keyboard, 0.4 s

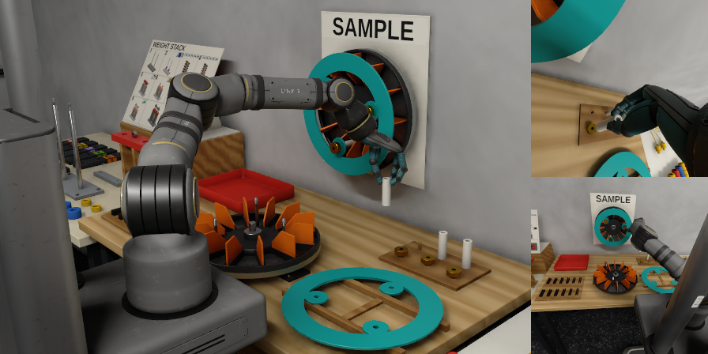R 237 452 1315, 0 100 0, 100 0 -2, 10, tips 13 28 105, 18 50 106, 3 52 105. Base. Camera 1430, -1 31 95, 100 4 0

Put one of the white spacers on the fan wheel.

> a98 r1 s8 e6 x10 thumb 0 1 -1
